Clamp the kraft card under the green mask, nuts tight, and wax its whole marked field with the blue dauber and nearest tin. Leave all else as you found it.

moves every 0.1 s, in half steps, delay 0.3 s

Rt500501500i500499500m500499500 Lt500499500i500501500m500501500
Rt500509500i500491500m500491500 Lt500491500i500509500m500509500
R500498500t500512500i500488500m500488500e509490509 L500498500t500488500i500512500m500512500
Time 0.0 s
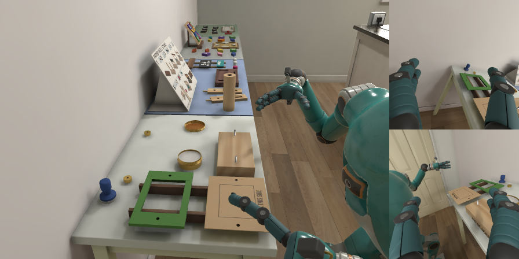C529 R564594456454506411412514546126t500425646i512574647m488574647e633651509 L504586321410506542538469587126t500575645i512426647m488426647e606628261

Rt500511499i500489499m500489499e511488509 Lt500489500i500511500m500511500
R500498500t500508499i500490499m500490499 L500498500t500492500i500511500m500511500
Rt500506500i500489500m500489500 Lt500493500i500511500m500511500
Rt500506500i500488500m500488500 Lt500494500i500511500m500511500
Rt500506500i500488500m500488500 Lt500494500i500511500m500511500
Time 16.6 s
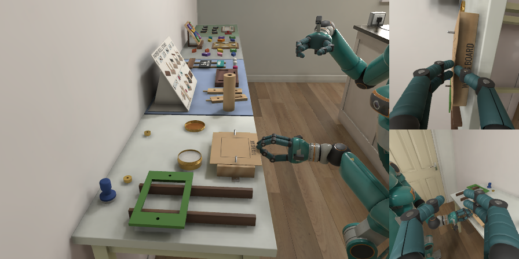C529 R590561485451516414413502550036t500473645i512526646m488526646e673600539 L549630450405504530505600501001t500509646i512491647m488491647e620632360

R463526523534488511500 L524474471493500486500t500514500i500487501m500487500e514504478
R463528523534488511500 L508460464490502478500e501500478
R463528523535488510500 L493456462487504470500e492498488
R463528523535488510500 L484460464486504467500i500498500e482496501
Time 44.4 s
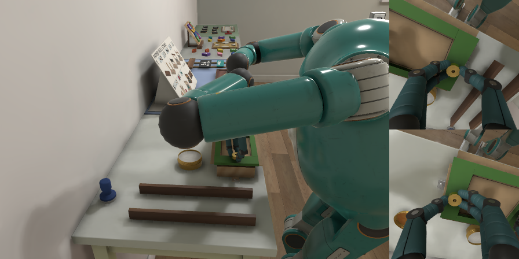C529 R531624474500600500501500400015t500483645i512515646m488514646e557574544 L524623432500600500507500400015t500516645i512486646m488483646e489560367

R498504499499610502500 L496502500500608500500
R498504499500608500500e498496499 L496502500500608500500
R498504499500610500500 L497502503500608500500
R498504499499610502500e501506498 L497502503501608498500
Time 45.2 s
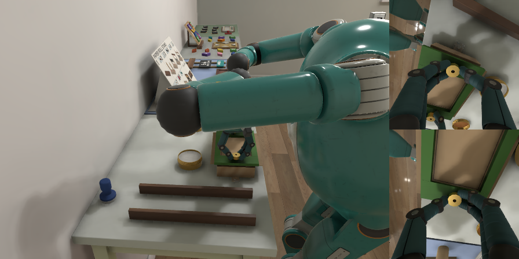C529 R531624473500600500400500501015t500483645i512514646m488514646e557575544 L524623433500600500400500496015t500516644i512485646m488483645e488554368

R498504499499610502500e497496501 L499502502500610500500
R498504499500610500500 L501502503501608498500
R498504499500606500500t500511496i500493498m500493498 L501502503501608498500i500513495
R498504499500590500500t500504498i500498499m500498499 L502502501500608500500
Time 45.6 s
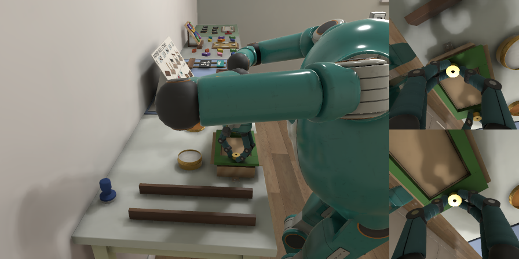C529 R531624473500600500431500572015t500483645i512514646m488514646e556574544 L524623433500600500428500570014t500516644i512485646m488483646e488551369

R498504499500568500500t500499500i500501500m500501500 L502502501500606500500t500486495i500510497m500512496
R497506501502538501500t500498500i500502500m500502500 L502502501501590498500t500495498i500503499m500504499
R499504502502510501500t500497500i500503500m500503500 L500502500501568498500t500501500i500499500m500499500
R500504500500478500500t500496500i500504500m500503500 L500502500500536500500t500502500i500498500m500498500
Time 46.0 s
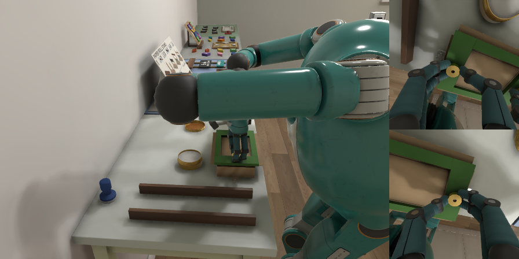C529 R531624473500600500489500599017t500482645i512516646m488516646e557577543 L524623433500600500499500600015t500516644i512485646m488483646e488549370

R500502500500450500500m500503500 L500502500500508500500t500503500i500497500m500497500
R499502502500422500500t500499500i500503500m500504500e498476505 L500502500500478500500t500503500i500497500m500497500
R499502502500402500500 L498502499500450500500
R499500502501392498500 L498500499500422500500t500502500i500497500m500499500
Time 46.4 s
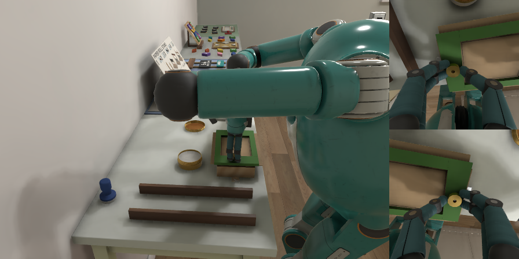C529 R531624473500600500477500597024t500478645i512519646m488518646e557577543 L524623433500600500529500596020t500519645i512483646m488481646e488549371

R501502503501390498500m500500501 L500502500500400500500t500502500i500497500e499506497
R501502507501390498500t500505499i500499500 L500500500499392502500i500497500m500499500
R505502513503390497500t500508498m500499500 L499500502497392501500
R509502524508388497500t500509498 L501500503498390499500t500501501
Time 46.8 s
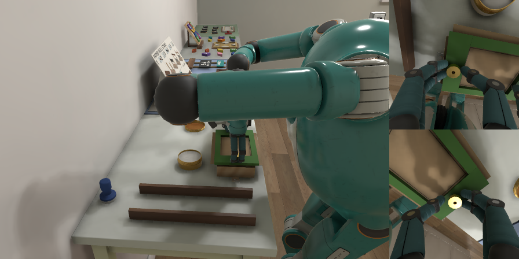C529 R530624471499600499416500555031t500472646i512521646m488521646e555572544 L524623433500600500476500597025t500522645i512480646m488479646e488550370

R508502536510386498500 L502500505500390500500
R501502547511386501500t500507498e509466515 L502500505499390502500
R499500493491518500500e499504497 L500500509498528499500 B500500500
Rt500503499
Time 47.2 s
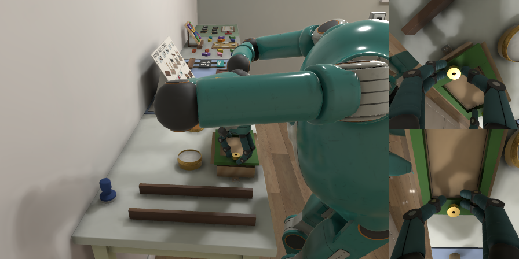C529 R531624468500600498402500479022t500480645i512520646m488520646e554569543 L524623432500600501413500550028t500523645i512478646m488478646e488553368

L498502495
Rt500499500 Lt500501500
Rt500497501i500501500
Rt500491502i500506501m500506501 Lt500505500i500496501m500496501
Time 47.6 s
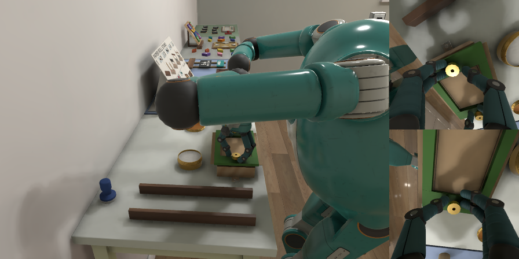C529 R531624467500600495401499487020t500482644i512520646m488520646e554570543 L523623433501600500420500560028t500523646i512478646m488478646e488552369

Rt500492501m500508501 Lt500505500
Rt500493501m500508501 Lt500505500i500497500
Rt500494500m500506500
R501502503m500505500
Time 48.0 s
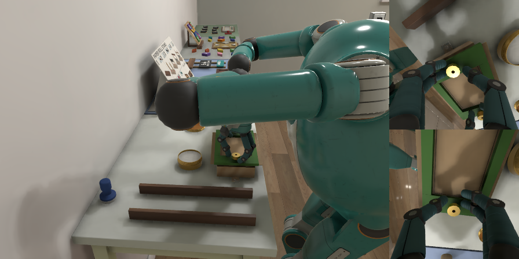C529 R531624468499600494401499487030t500477645i512524646m488523646e553570543 L524623433501600500420500560034t500526645i512475647m488475647e488552368

R501498507t500497501i500501500 L500496500
R499494513503500499500t500497501 L500494500499500502500
R498494519507500499500t500503500i500497500m500497500 Lt500499500
R501498522507500499500t500501500i500501500m500500501
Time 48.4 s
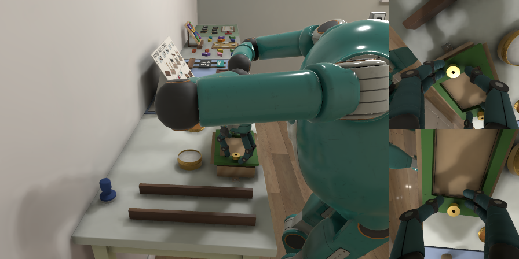C529 R531624468500600494401499487039t500471645i512525647m488529646e554570543 L524623433501600500420501560037t500529645i512474646m488474647e488552368

R502500521506500501500t500503499i500499500m500499500 L500500500t500498500
R501500516504500500500t500501500i500502500m500498500 Lt500499500
Ri500501500
hold
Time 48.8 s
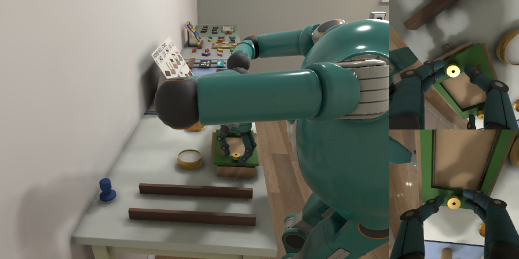C529 R531623472500600499401500487037t500472645i512525647m488529647e555568545 L524622433500600500420500560036t500528645i512474646m488474647e488552369

hold
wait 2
R500500500500476500500t500501500i500499500 L500500500500476500500m500501500
R500500500500448500500t500507498i500495499m500495499 L500500500500448500500t500494499i500505499m500506499
R500500500500422500500t500503500i500497500m500497500 L501500498500422500500t500497500i500503500m500503500
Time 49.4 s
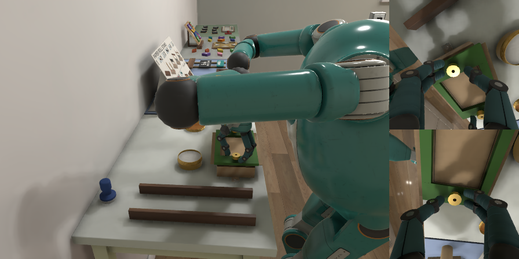C529 R531623473500600500401500487036t500473646i512526647m488526647e555567545 L524622433500600500420500560036t500527645i512474646m488474647e488551369

R500502500501404498500t500507499i500494499m500494499 L501500498500404500500t500494498i500505499m500506498
R497500501501396498500t500499500i500501500m500501500 L503500499499394502500t500486496i500511498m500511497
R497500501500392500500t500498500i500501500m500500501 L502500501499392502500t500501501i500499501m500499501
R500500500500392500500t500497501m500501501 L502500501500392500500m500495501
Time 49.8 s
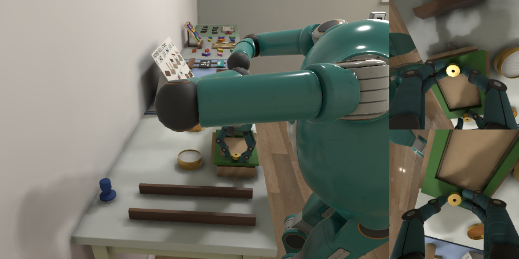C529 R531623473500600500415500447029t500477645i512523646m488523646e555566545 L524622432500600500402500521029t500524645i512477646m488478647e488554368

R500500500500392500500 L502500501500392500500t500507502m500494501e501508498
R498500499500392500500 L502500501499392502500t500503501
R500500500501392498500e494480499 L502500501499392502500i500499500m500499500
R500500500503394499500 L502502501500392500500
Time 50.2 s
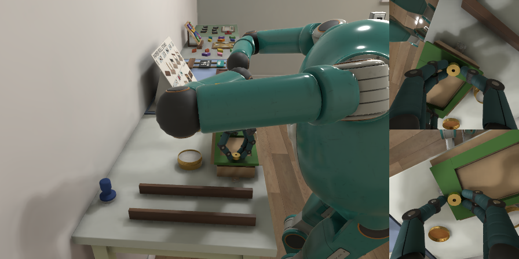C529 R531623473500600500479500402030t500476645i512523646m488523647e554563545 L524622432500600500417500445027t500523645i512478647m488479646e488557368

R501500498500392500500 L500500500500392500500t500499500
R499500497500392500500 L500500500500392500500
R500500500500392500500 L499500502500392500500
R500500500500392500500 L501500503500394500500e502510501
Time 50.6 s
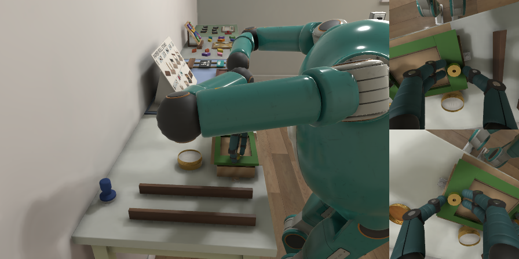C529 R531624473500600500555500416030t500476646i512523646m488523647e553559545 L524622433500600500481500402031t500525646i512477647m488477646e489560368

R500500500501392498500 L499500502499394502500
R498500499503394499500e495482496 L500500500499392502500
R498502499500394500500 L500500500500392500500
R500500500500392500500 L500500500500392500500
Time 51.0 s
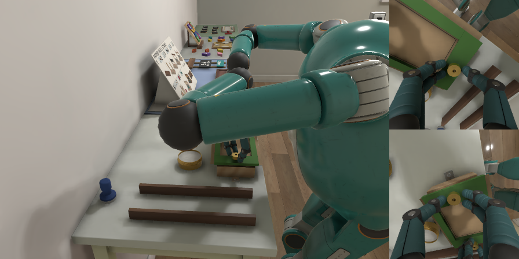C529 R531624473500600500598500481030t500476646i512523646m488523647e553557545 L524622433500600500556500417030t500524646i512477647m488477646e489563368

R502502501501394498500t500504500i500497501m500495500 L500502500500392500500
R501498498500412500500t500505500i500496501m500494500 L499500502499392502500
R501500498500434500500t500505500i500495500m500494500 L500500500500396500500t500495500i500505500m500504500
R500500500500464500500t500505500i500494500m500495500 L502500501500414500500t500494500i500506500m500505500e500510500
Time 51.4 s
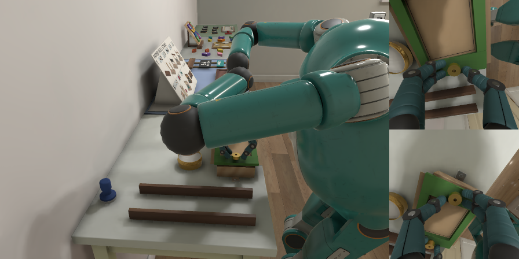C529 R531624473500600500583500556030t500476646i512523646m488523647e552554545 L524622433500600500599500483030t500524646i512477647m488477646e490567367

Rt500508498i500493498m500494498 L500500500500434500500t500494500i500506500
Rt500515493i500488495m500488495 L500500500500464500500t500496500i500505500m500505500
R500500500500500500500t500518492i500486494m500486494 L500498500500488500500t500497499i500502499m500501500
Rt500515494i500489496m500488496 L500500500t500492497i500505498m500505499
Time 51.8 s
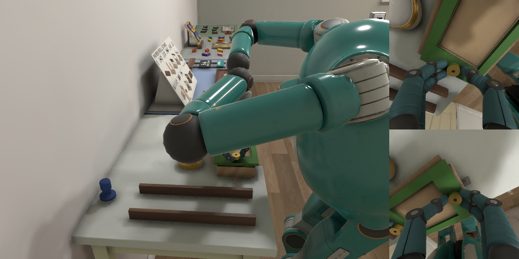C529 R531624473500600500554500584019t500481646i512518647m488517647e552553545 L524622433500600500587500550022t500520646i512481647m488480646e491569367

Rt500513494i500490496m500489496 Lt500487495i500508497m500508497
R500498500500504500500m500490496 L500500500500504500500t500489495i500507497
R499498502500524500500i500491496 L500500500500524500500t500489495i500508497m500508497
R499498502500550500500t500513495 L500500500500550500500t500489496
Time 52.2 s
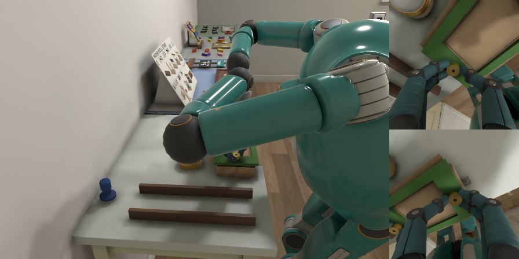C529 R531624473500600500554500584016t500483645i512517646m488516646e552553545 L524622433500600500581500558017t500517646i512484646m488482647e491570367

R499498502500578500500t500514494i500490496m500489496e500500500 L498498499500578500500t500488496m500509497
R500498500499596502500t500516493i500489496m500488495 L498498499500596500500t500487495i500509497m500510497
R500498500499606502500t500518492i500488495m500487494 L498498499500606500500t500485494i500510497
R502498501500608500500i500487495m500486494 L498500499500608500500t500484493m500511496
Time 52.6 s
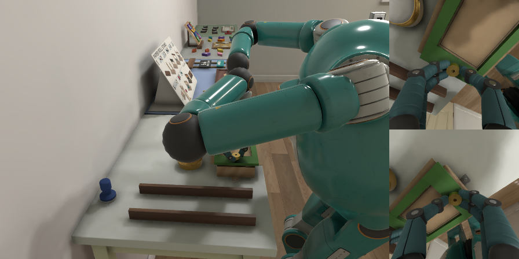C529 R531624473500600500579500561016t500482645i512516646m488516646e552554545 L524622433500600500596500528016t500517645i512485646m488483646e490568367

R502498501500608500500t500519491 L498500499500608500500t500484494
R502498501500608500500 L498498499501608498500t500485494i500508497m500510496
R502498501500608500500i500487495 L497498501501608498500
R502498501500608500500 L497498501502608501500t500487495m500509497e497476501
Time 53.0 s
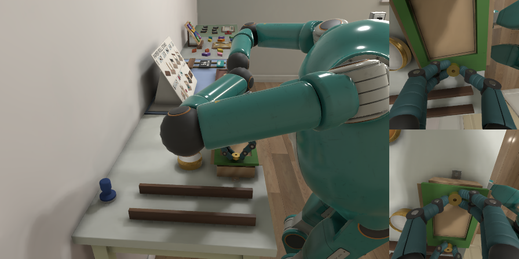C529 R531624473500600500599500487016t500482645i512516646m488515646e553556545 L524622433500600499587500451016t500517645i512485646m488483646e490565368

R503498499499608502500 L497498501502608501500i500507497m500508497
R504498500499608502500 L497498503500608500500
R504498500497608501500 L497500503501608498500t500487495i500507498
R503498499498608499500 L497498503501608498500
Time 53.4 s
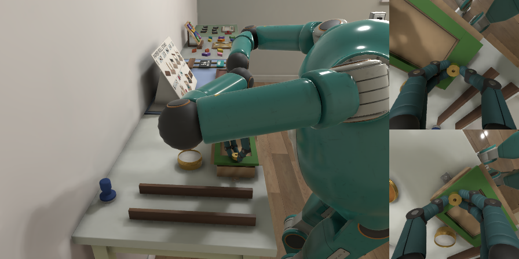C529 R531624474500600501560501420016t500483645i512516646m488515646e553559545 L524622432500600500526500403016t500517646i512485646m488483646e489561367

R503498497498608499500 L498498504502608501500
R503498497500608500500e499508497 L498500504502608501500
R503498497499608502500 L498498504501608498500
R502498496499608502500 L498498504501608498500t500488495
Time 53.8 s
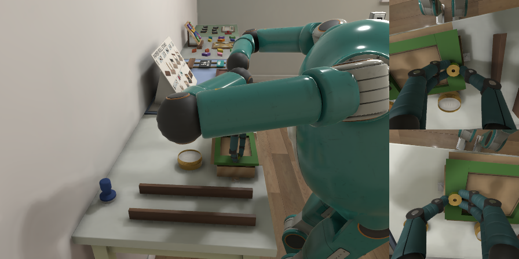C529 R531624474500600500484500401016t500483645i512516646m488515646e554563545 L524622432500600499449499414016t500517646i512485646m488483646e489558368

R502498496499608502500 L500500504503608499500
R502498496499608502500 L500498504503608499500m500507498
R502498496497608501500 L501498503500610500500
R499498497497608501500 L501498503500608500500e498480508
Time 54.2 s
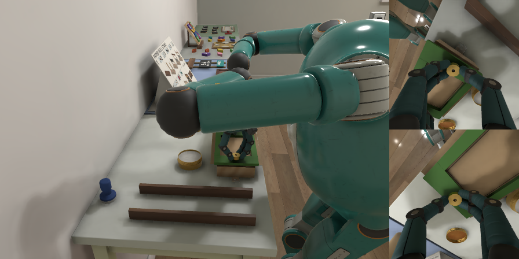C529 R531624474500600500418500442016t500483645i512516646m488515646e555566545 L524622433500600499403500476016t500517645i512485647m488483646e488555368

R499498497500608500500 L503498503501608498500
R499498497500608500500 L503498503501608498500
R499498497499608502500 L502500501501610498500
R498498499499608502500 L504500502501610498500
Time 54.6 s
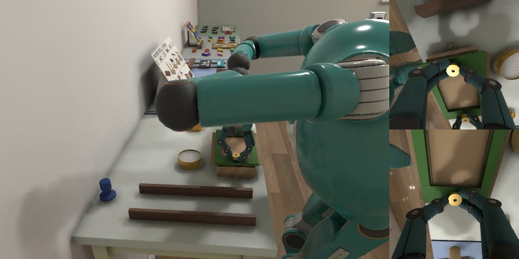C529 R531624473500600500402500518016t500483645i512516646m488515646e556570545 L524622433500600499415500553016t500517645i512485647m488483646e488552369

R498498499499608502500e500514496 L503498499501608498500
R498498499502604501500t500515494i500489496m500489496 L503498499501604498500t500491497i500505498m500506498
R499498502502588501500t500505498i500496499m500496499 L503500499501588498500t500497499i500502499m500502499
R499498502500566500500t500499500i500501500m500501500 L503498499500566500500t500501500i500499500m500499500
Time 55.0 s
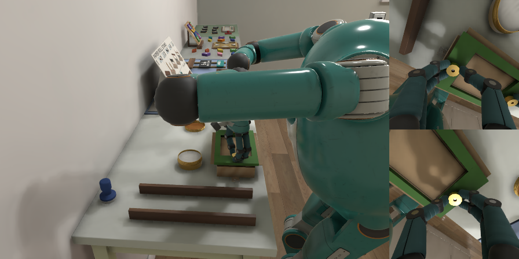C529 R531624473500600500444500583016t500483645i512516646m488515646e556574544 L524622433500600499479501598016t500517645i512485647m488483646e488550370

R499498502500536500500t500498500i500502500m500502500 L501498498500536500500t500502500i500498500m500498500
R500500500500508500500t500498500i500504500m500503500 L500500500500510500500t500503500i500497500m500497500
R500500500500478500500t500498500m500503500 L500500500500478500500t500503500i500496500m500495500
R500500500500450500500 L500500500500450500500t500504500i500495500m500497500e501498498
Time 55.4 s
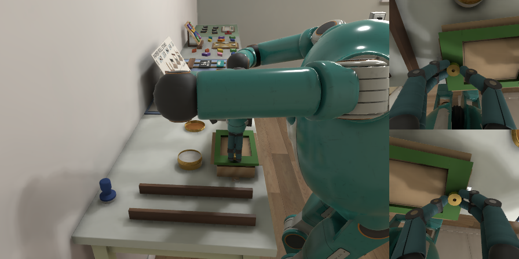C529 R531624473501600500490500600020t500480645i512517646m488517646e557577543 L524622433500600499528501596020t500519646i512483647m488481647e488549371

R500500500500422500500m500503500 L500500500500420500500
R502500501500400500500t500499500i500502500 L498500499499400502500t500501500
R502500501501392498500t500499500m500502500 L500500500499392502500
R500498500501390498500t500499500 L499498502499390502500
